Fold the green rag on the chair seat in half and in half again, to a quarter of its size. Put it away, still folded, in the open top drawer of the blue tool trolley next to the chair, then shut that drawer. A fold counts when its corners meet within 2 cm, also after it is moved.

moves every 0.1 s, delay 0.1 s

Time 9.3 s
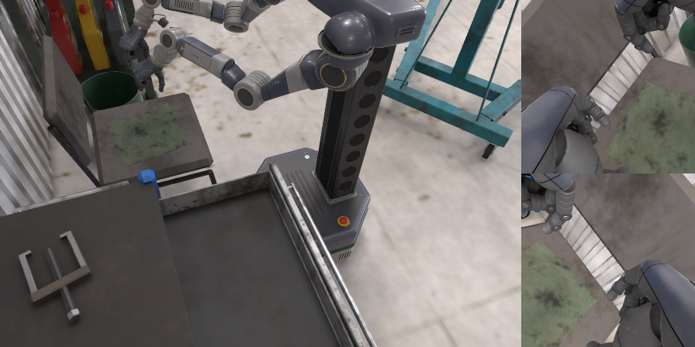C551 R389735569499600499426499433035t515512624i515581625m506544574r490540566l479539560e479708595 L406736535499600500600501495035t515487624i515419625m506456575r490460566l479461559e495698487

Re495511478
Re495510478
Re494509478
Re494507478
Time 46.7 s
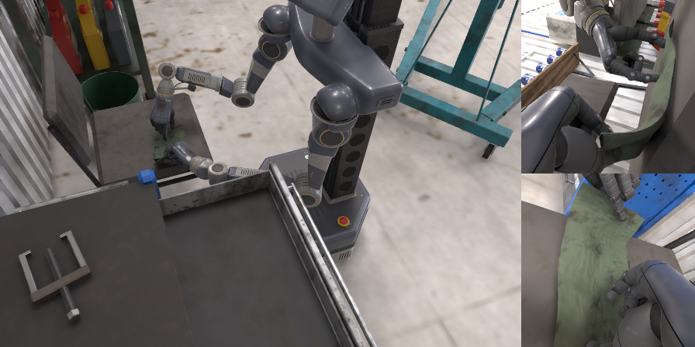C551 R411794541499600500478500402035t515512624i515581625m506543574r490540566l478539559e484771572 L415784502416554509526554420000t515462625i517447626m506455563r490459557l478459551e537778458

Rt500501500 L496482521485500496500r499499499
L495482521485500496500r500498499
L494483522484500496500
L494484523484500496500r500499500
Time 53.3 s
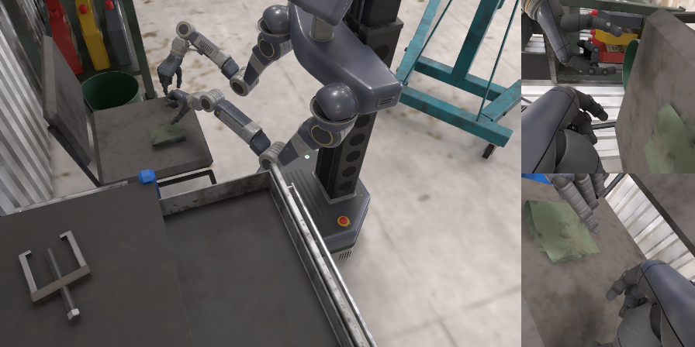C551 R410781589493599490442487419035t515513624i515581626m506543574r490540566l478539559e484767584 L419776545429570491532521408051t515498625i515409626m506457574r490459566l479461560e518769477

L543502469515499497500
R499499494501498500500 L543502470515500497500
R497499486502495500500 L544503470515500497500
R495499479502492499500 L544503469515499497500
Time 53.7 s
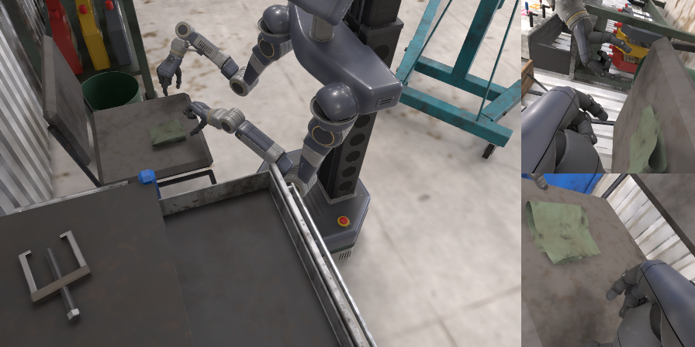C551 R409781587493599491445489417035t515513624i515581626m506543574r490540566l478539559e484767584 L438777532432573508533541415051t515498625i515409626m506457574r490459566l479461560e538778463

R493499474502489499500 L543504469515499497500
R492499470503488499500 L542511472515498496500
R492499468503488499500 L541518474514495495500
R491498467503488499500 L535526479510492495500
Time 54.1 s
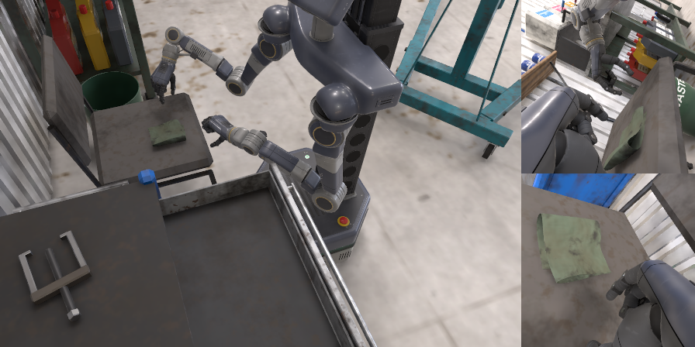C551 R406781574497600494460493409035t515513624i515581626m506543574r490540566l478539559e479765582 L457781520435573522539557427051t515498625i515409626m506457574r490459566l479461560e563777450

R491498468503487499500 L528532484507490494500
R493499472502488499500 L521533490505490493500
R494499476502491500500 L516529495503491494500
R496499480502493500500 L511522498502494496500
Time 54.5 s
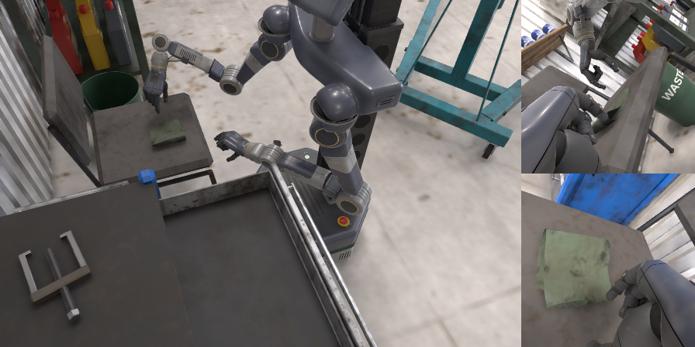C551 R402781562499600498476497403035t515513624i515581626m506543574r490540566l478539559e473762580 L467794515439577518554558439051t515498625i515409626m506457574r490459566l479461560e577772449

R497499485501494500500e493495500 L508516498501496497500
R498499492 L504509499501497498500
hold
R501499500500500500500
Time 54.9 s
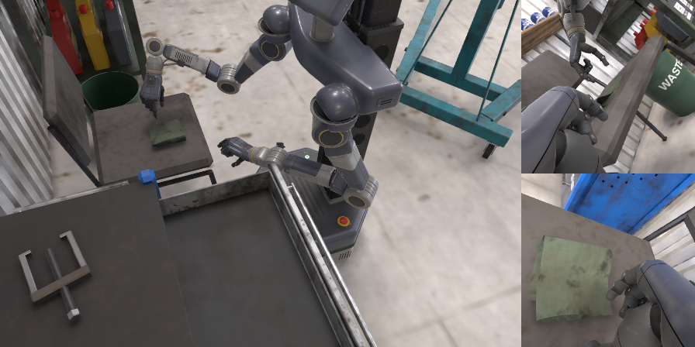C551 R401781558499600499482498402035t515513624i515581626m506543574r490540566l478539559e471761580 L469799515440578517559557443051t515498625i515409626m506457574r490459566l479461560e581771452

L501499499
hold
Rt500503500i500497500
R502499500500497500500t500505500i500495500
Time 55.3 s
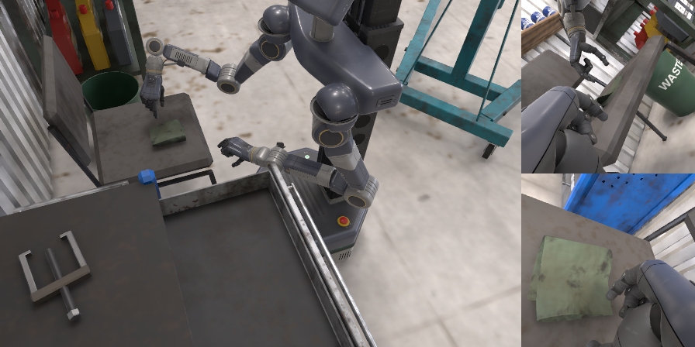C551 R401781558500600499482499402034t515513624i515581626m506543574r490540566l478539559e471761580 L469799515440579517559557443051t515498625i515409626m506457574r490459566l479461560e581771452

R504500500500493500500i500495500
R506501499499489500500t500500501i500499500
R508502499499486500500t500505500i500494499m500500499r500500499
R509502500499484500500t500501500i500498500m500501500r499500500
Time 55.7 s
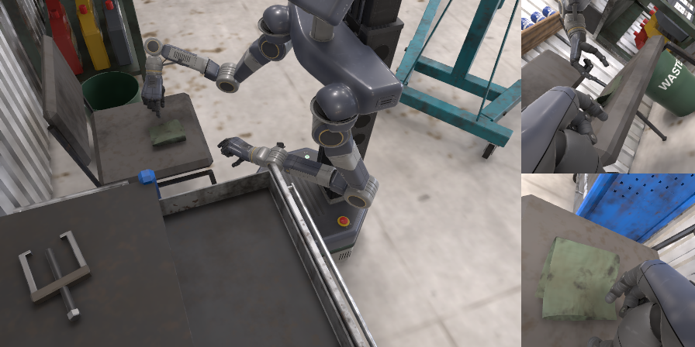C551 R403781558500600498497498400028t515517625i515576625m506543574r490540566l478539559e470759581 L469799515440579517559557443051t515498625i515409626m506457574r490459566l479461560e581771452

R510501500499483500500t500505499i500495499m500500499r500500499e496494507
R510502500499483500500t500499500i500501500m500500501r500500501e496492511
R510502500500484499500t500499500e496491512
R509502499500483499500e495490511
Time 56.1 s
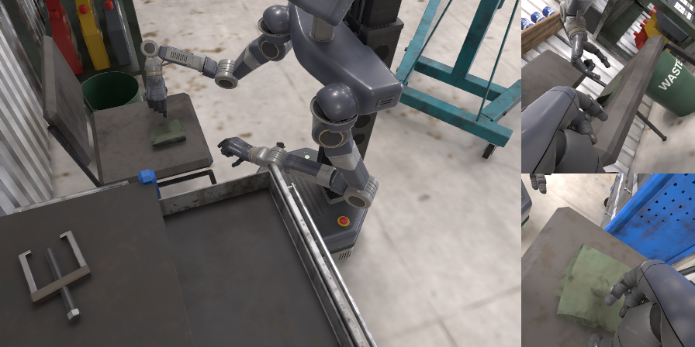C551 R407782558501600497523497403025t515519624i515574625m506543574r490540566l478539559e468756585 L469799515440579517559557443051t515498625i515409626m506457574r490459566l479461560e581771452

R509502499499483500500e495490510
R509502500499483500500e496490509
R510502500499483500500e496490509
R510502499499483499500e495488511
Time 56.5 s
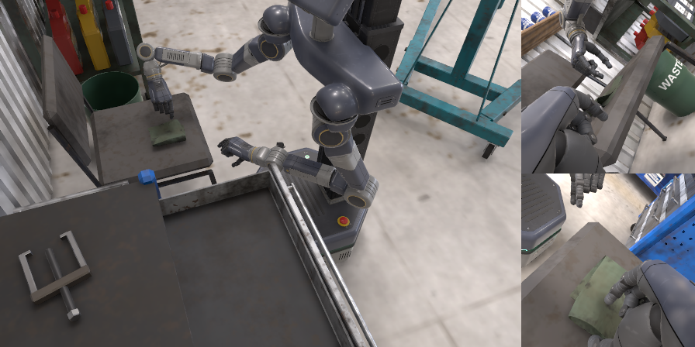C551 R411784558502600496547495412026t515519624i515575625m506543574r490540566l478539559e466752589 L469799515440579517559557443051t515498625i515409626m506457574r490459566l479461560e581771452

R509502499499483499500e495486512
R509502500499484500500e495485511
R509502500499485500500e496486510
R507504500499487500500e496490506
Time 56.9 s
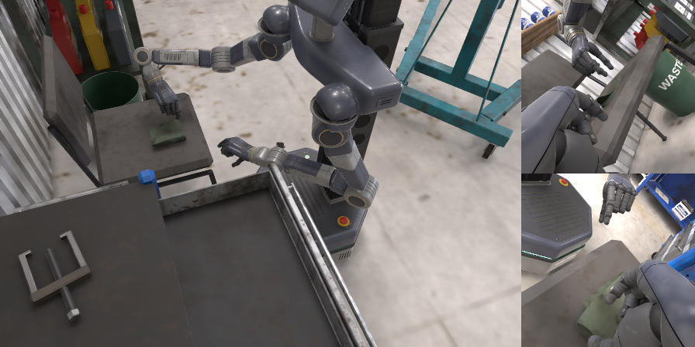C551 R415785558504600495568494427026t515519624i515575625m506543574r490540566l478539559e464746594 L469799515440579517559557443051t515498625i515409626m506457574r490459566l479461560e581771452

R506507499499490500500e496495502
R504510499500494500500e498496502
R502512499500497500500e498495503
R501508500e499496502
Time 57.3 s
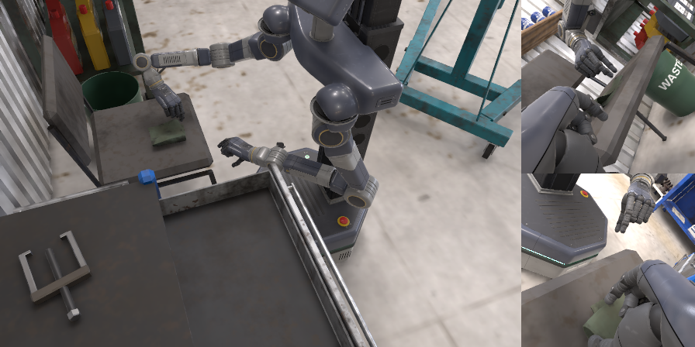C551 R417790558505600495575493434026t515519624i515575625m506543574r490540566l478539559e463743595 L469799515440579517559557443051t515498625i515409626m506457574r490459566l479461560e581771452

hold
hold
hold
R501503500
R501507500e499498502
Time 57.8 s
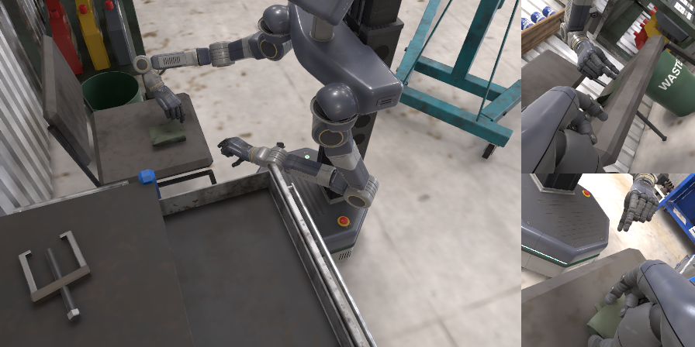C551 R417791558505600495575493434026t515519624i515575625m506543574r490540566l478539559e463743596 L469799515440579517559557443051t515498625i515409626m506457574r490459566l479461560e581771452

R501509500e499497503
R501507500e499497502
R501505500
R501503500
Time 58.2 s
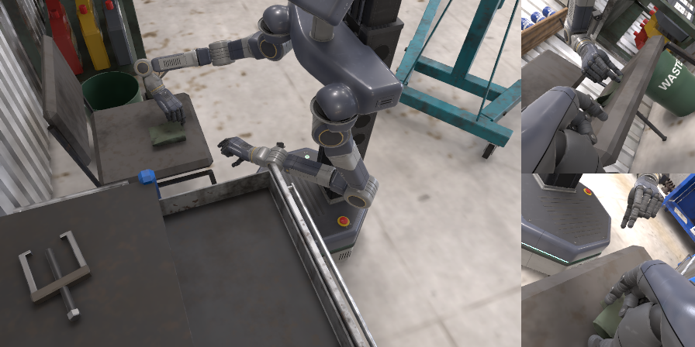C551 R417794558505600495575493434025t515519624i515575625m506543574r490540566l478539559e463742597 L469799515440578517559557443051t515498625i515409626m506457574r490459566l479461560e581771452

R501503500
hold
hold
R502503499501500501500
R502503499503500502500
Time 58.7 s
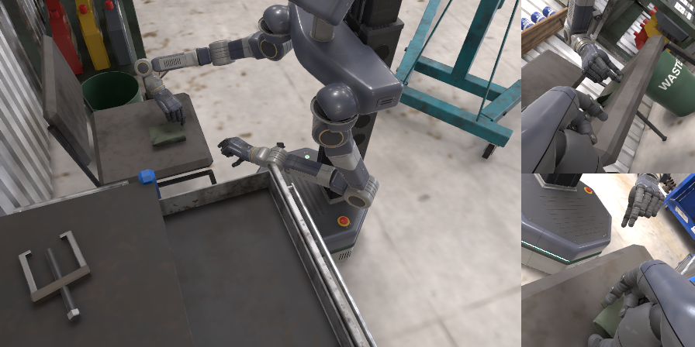C551 R417794558503600496575495434025t515519624i515575625m506543574r490540566l478539559e464742597 L469799515440579517559557443051t515498625i515409626m506457574r490459566l479461560e581771452

R502503499503500503500t499499501
R502502499502500503500
hold
hold
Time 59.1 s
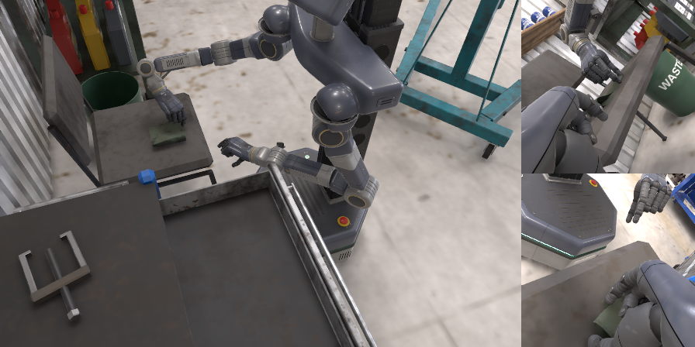C551 R417794558499600500575500434025t515519625i515574625m506543575r490540566l478539559e465743598 L469799515440579517559557443051t515498625i515409626m506457574r490459566l479461560e581771452

R502502499501500500500t500505500i500497501
R503502498t500513500i500490501
R503502498t500513499i500489500
R503503498t500503499i500495499
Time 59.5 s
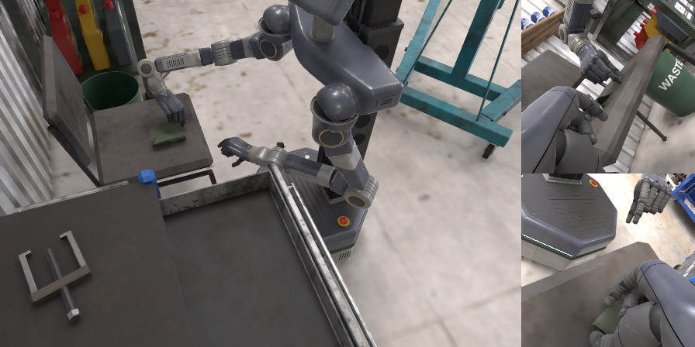C551 R418794557500600500575500434012t515529625i515567626m506543574r490540566l478539559e465743598 L469799515440578517559557443051t515498625i515409626m506457574r490459566l479461560e581771452

R503503498t501508498i501491498m500500499r500500498l501500499
R503502499t501513496i502487496m500500497r500500497l501500497
R503502499t501517495i502485495
R503501498t501512496m500500497r500500497l501500497
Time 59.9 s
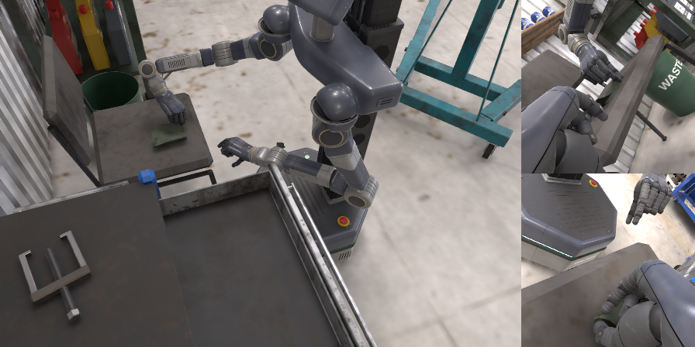C551 R419795556500600500575500434000t516539622i516556622m506543572r490540564l479539557e466744598 L469799515440579517559557443051t515498625i515409626m506457574r490459566l479461560e581771452

R503500498i501493498m500500497r500500497
R503500498m500500497r500500497l501501498
R502500498t500508498i501492498m500500497r500500497l500500498
Rt500509497m500500497l500500498
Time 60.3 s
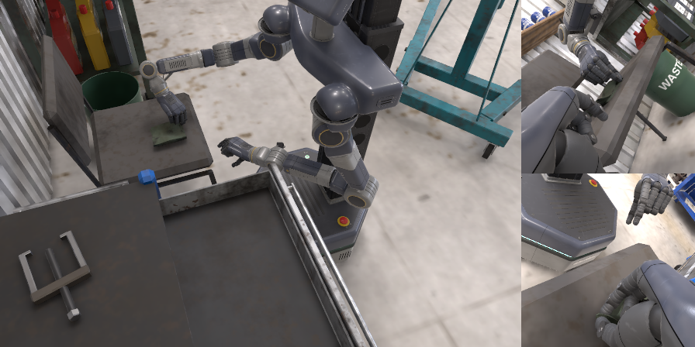C551 R420795556499600500575501434000t516539622i517555623m506544569r490540560l479540554e467745598 L469799515440579517559557443051t515498625i515409626m506457574r490459566l479461560e581771452

Ri501491497m500500497r500501497l500500498
Rt501510497m500500497l500501498
Rm500500497r500501498
Rl500501499
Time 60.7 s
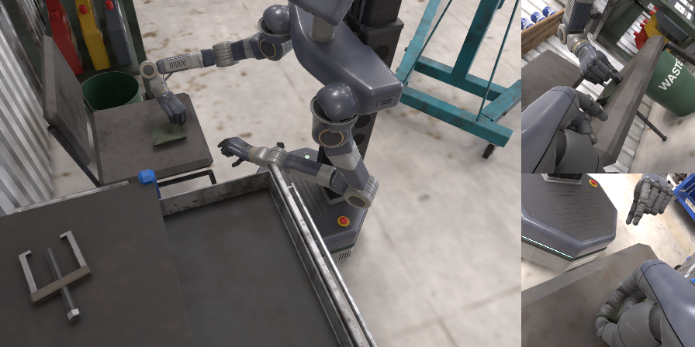C551 R420795555499600500575501434000t516540622i517555623m506544565r490541558l479540552e466745598 L469799515440579517559557443051t515498625i515409626m506457574r490459566l479461560e581771452

Rt500509497i501492497m500501498r499501499l500501499
Rt500507498i501494498
Rt500505499i501495499
Rt500504499i501496499r500501499
Ri500497500
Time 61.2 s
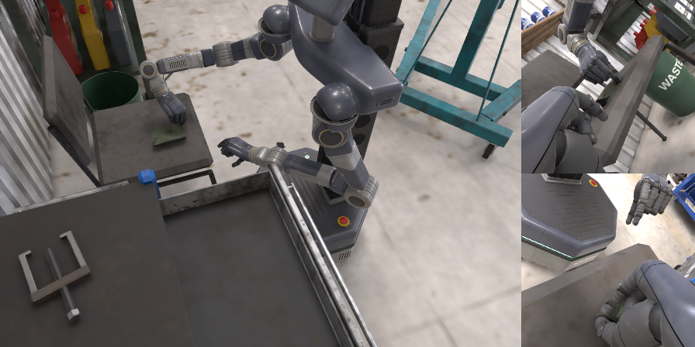C551 R420795555499600500575501434000t516539623i517555623m507545563r490542557l478541551e466745598 L469799515440579517559557443051t515498625i515409626m506457574r490459566l479461560e581771452

Rt500502499i500499500r500501500
Rr500499503
hold
Rr499499503
Rr499499503
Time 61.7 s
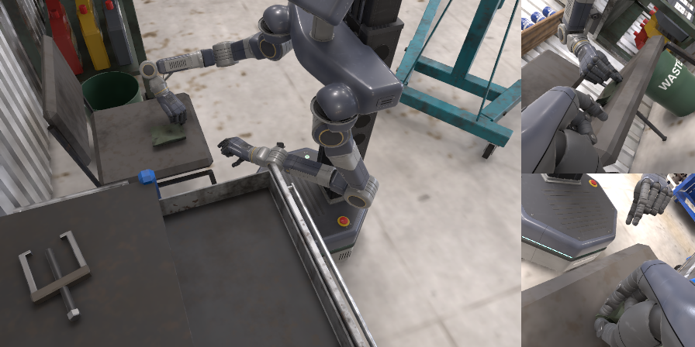C551 R420795555499600500575501434000t516538623i517554624m507545563r490541559l478541551e466745598 L469799515440579517559557443051t515498625i515409626m506457574r490459566l479461560e581771452

Rr499500504
Rr499500504
Rr499500504
Rr499500504
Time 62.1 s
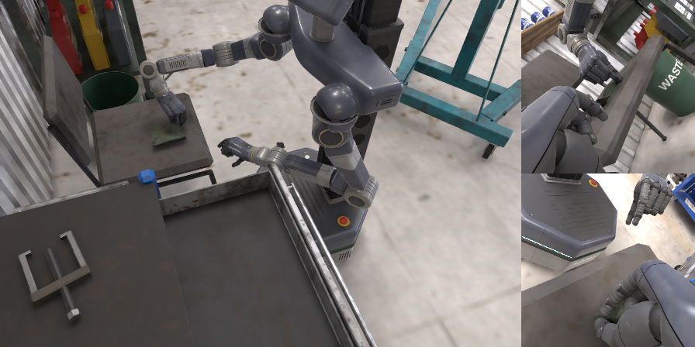C551 R420795555499600500575501434000t516538623i517554624m507545563r489541563l478541551e466745598 L469799515440579517559557443051t515498625i515409626m506457574r490459566l479461560e581771452

Rr499500504
Rr500500504
Rr500500504
Rr500501504
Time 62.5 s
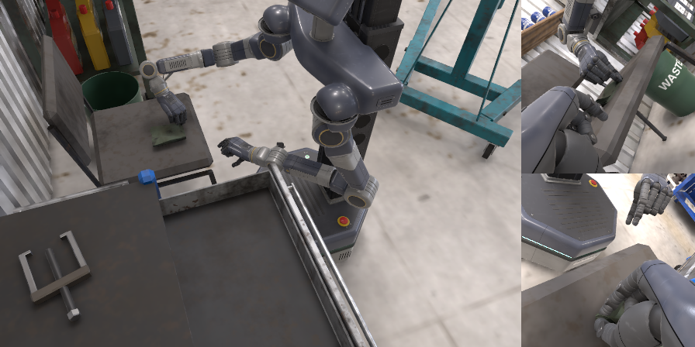C551 R420795555499600500575501434000t516538623i517554624m507545563r488541567l478541551e466745598 L469799515440579517559557443051t515498625i515409626m506457574r490459566l479461560e581771452

Rr500501504
Rr500501504
Rr500501504
Rr500501504
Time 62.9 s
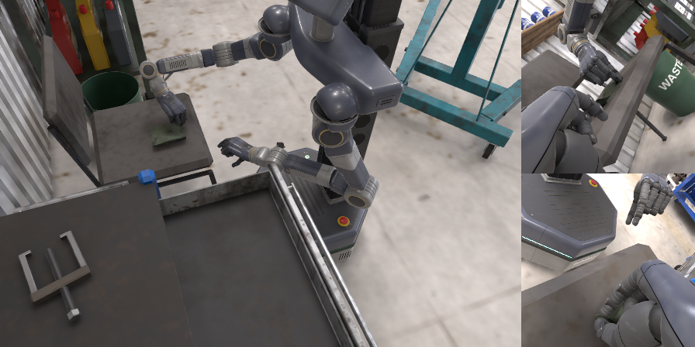C551 R420795555499600500575501434000t516538623i517554624m507545563r488542573l478541551e466745598 L469799515440579517559557443051t515498625i515409626m506457574r490459566l479461560e581771452

Rr500501504
Rr500502504
Rr500502504
Rr500502504
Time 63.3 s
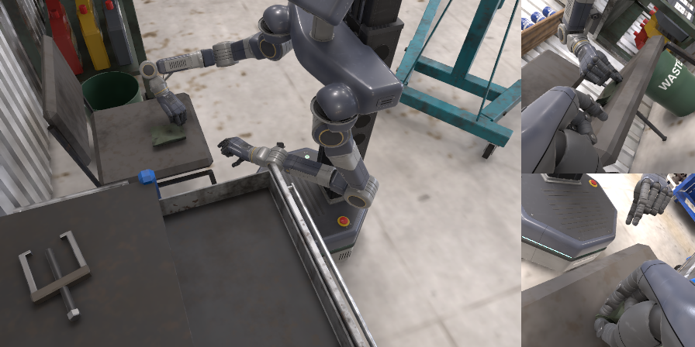C551 R420795555499600500575501434000t516538623i517554624m507545563r488543578l479541551e466745598 L469799515440579517559557443051t515498625i515409626m506457574r490459566l479461560e581771452

Rr500502504
Rr500502504
Rr500502504
Rr500503504
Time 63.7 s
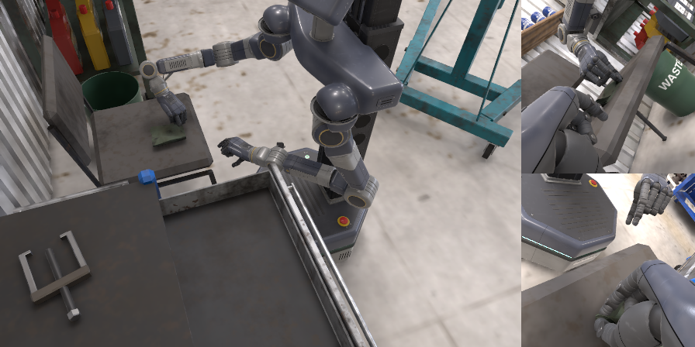C551 R420795555499600500575501434000t516538623i517554624m507545563r488546583l479541551e466745598 L469799515440579517559557443051t515498625i515409626m506457574r490459566l479461560e581771452

Rr500503504
Rr500503504
Rr500503504
Rr500503504
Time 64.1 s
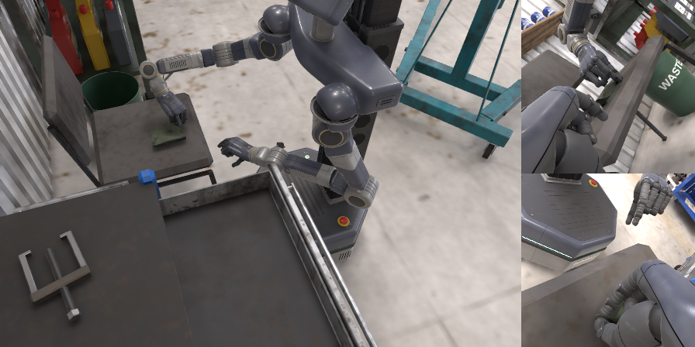C551 R420795555499600500575501434000t516538623i517554624m507545563r488549588l479541551e466745598 L469799515440579517559557443051t515498625i515409626m506457574r490459566l479461560e581771452

Rr500503504
Rr500504504
Rr500504504
Rr500504503
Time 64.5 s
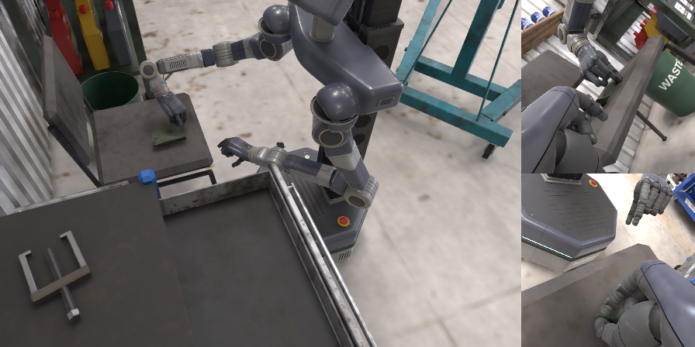C551 R420795555499600500575501434000t516538623i517554624m507545563r488554594l479541551e466745598 L469799515440579517559557443051t515498625i515409626m506457574r490459566l479461560e581771452

Rr500504503
Rr500504503
Rr500504503
Rr500505503
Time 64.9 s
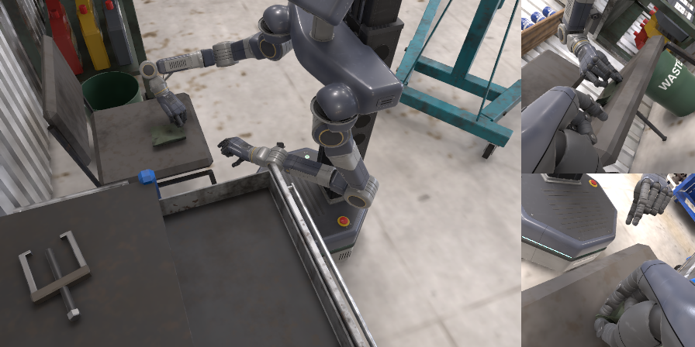C551 R420795555499600500575501434000t516538623i517554624m507545563r488559598l479541551e466745598 L469799515440579517559557443051t515498625i515409626m506457574r490459566l479461560e581771452

Rr500505503
Rr500505503
Rr500504503
Rr500503502
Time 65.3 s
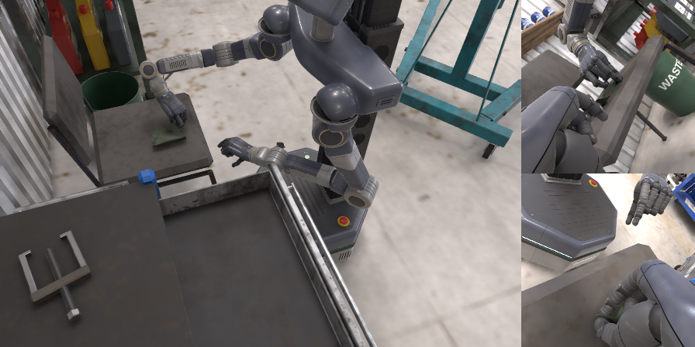C551 R420795555499600500575501434000t516538623i517554624m507545563r488565602l479541551e466745598 L469799515440579517559557443051t515498625i515409626m506457574r490459566l479461560e581771452

Rr500502502
Rr500502502
hold
Rr500502502
hold
Rr500501502
Rr500501502
hold
Rr500501502
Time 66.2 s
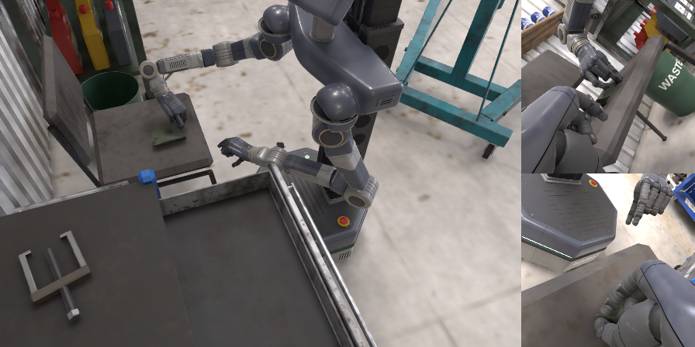C551 R420795555499600500575501434000t516538623i517554624m507545563r488572609l479541551e466745598 L469799515440579517559557443051t515498625i515409626m506457574r490459566l479461560e581771452

Rr500502502
hold
Rr500502502
hold
Rr500502502
hold
Rr500502502
hold
Rr500502502
hold
Rr500502501
Rr499502501
R501499499e500497503
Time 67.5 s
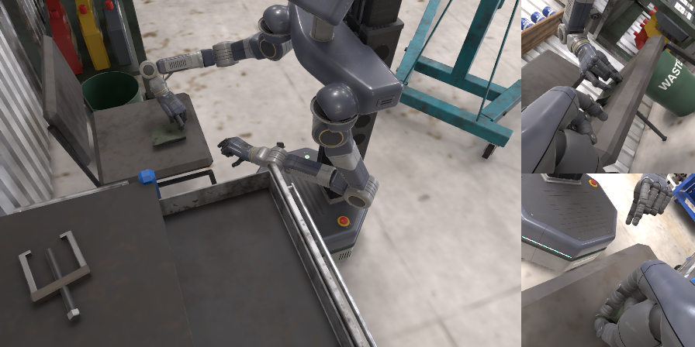C551 R420795555499600500575501434000t516538623i517554624m507545563r488577614l479541551e466745598 L469799515440579517559557443051t515498625i515409626m506457574r490459566l479461560e581771452

R501497499r500502501e499495504
Rr500501501e499496503
Rr500501501
Rr500501501
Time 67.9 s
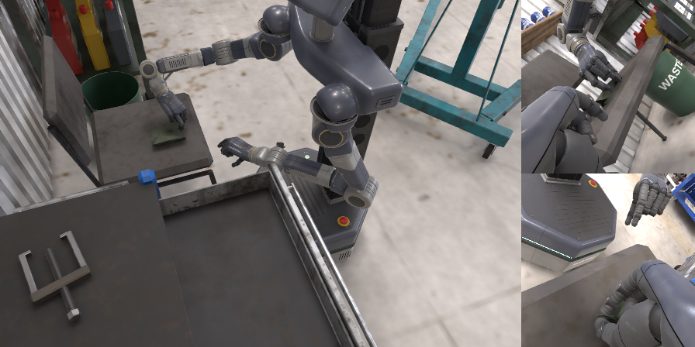C551 R420794555499600500575501434000t516539623i517555624m507545563r488579616l479541551e466743599 L469799515440579517559557443051t515498625i515409626m506457574r490459566l479461560e581771452

R501499500r500502501
Rt499489502i498511502m500499511r500475487l500498509
Rt499477501i498523501r502460452
Rt499471501i499528501r503467452
Rt500482500i500517500r502489469l500500502
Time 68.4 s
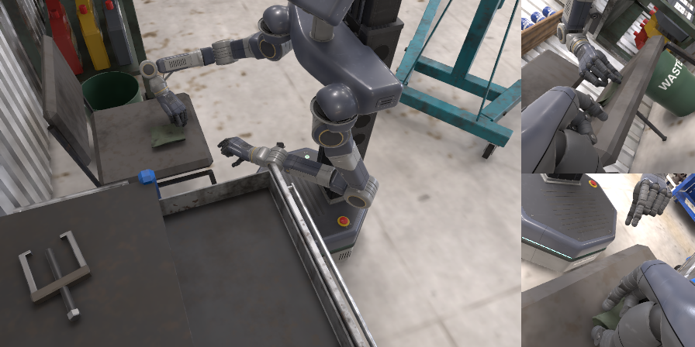C551 R420794555500600500575501434026t515519624i515576625m507544573r490541575l479539559e466743599 L469799515440579517559557443051t515498625i515409626m506457574r490459566l479461560e581771452

Rt500493500i500506500
Rr500500498
hold
Rr500500499
R501498500
R501497500
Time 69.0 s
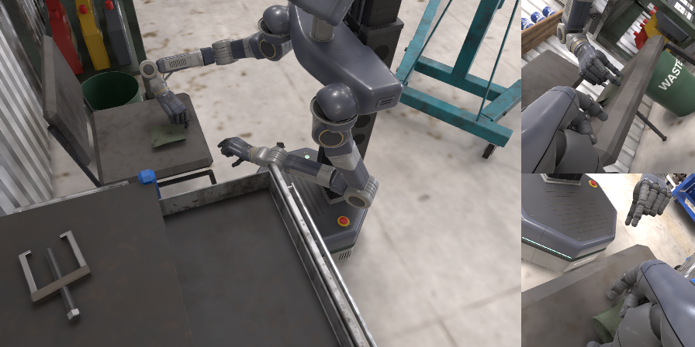C551 R420794555500600500575501434036t515512624i515582625m507544574r490540566l479539560e466743599 L469799515440579517559557443051t515498625i515409626m506457574r490459566l479461560e581771452

R500496500
R500495500
R500492500500502500500e499493505
R498485501500507500500e500488509
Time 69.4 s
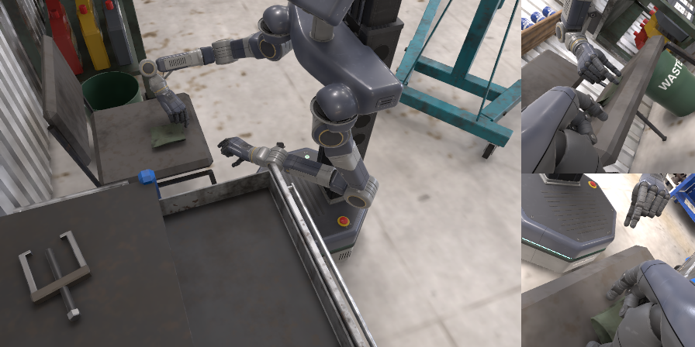C551 R420792555500600500575500433036t515512624i515582625m507544574r490540566l479539560e466742600 L469799515440579517559557443051t515498625i515409626m506457574r490459566l479461560e581771452

R495479502500511500500e501490509
R492482502499514500500e502495507
R489488503499516500500
R488492503500517500500
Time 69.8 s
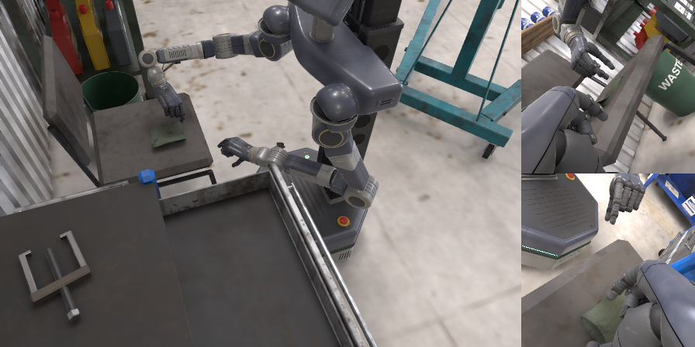C551 R416785557500600500559500420036t515512624i515582625m507544574r490540566l479539560e467739604 L469799515440579517559557443051t515498625i515409626m506457574r490459566l479461560e581771452

R488493503500517500500
R488494503500517500500
R488495503500517500500
R488495503499516500500
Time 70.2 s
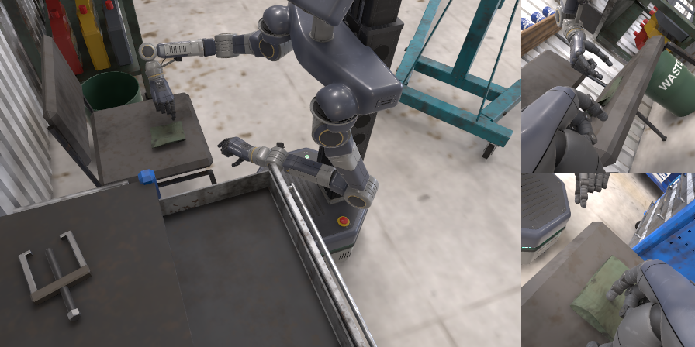C551 R410783558500600500537500407036t515512624i515582625m507544574r490540566l479539560e468739604 L469799515440579517559557443051t515498625i515409626m506457574r490459566l479461560e581771452

R487494503499516501500
R487494503500517501500e504498504
R489494503500516500500e504499503
R490495503500514500500e503504500
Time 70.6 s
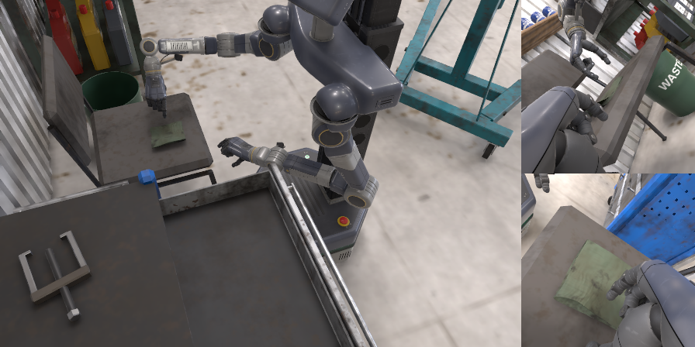C551 R405780560500600499512499401036t515512624i515582625m507544574r490540566l479539560e470739606 L469799515440579517559557443051t515498625i515409626m506457574r490459566l479461560e581771452

R491496502500512500500
R493496501500509500500
R496496501500506501500
R498498500500504501500
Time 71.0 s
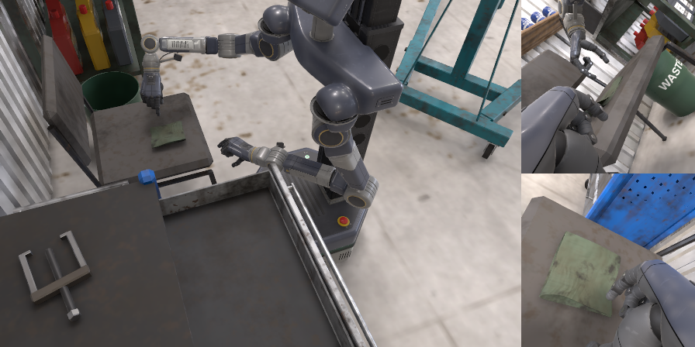C551 R401779560500600499498499400036t515512624i515582625m507544574r490540566l479539560e471741606 L469799515440579517559557443051t515498625i515409626m506457574r490459566l479461560e581771452

hold
hold
R502499498500499500500
R504500492500497500500
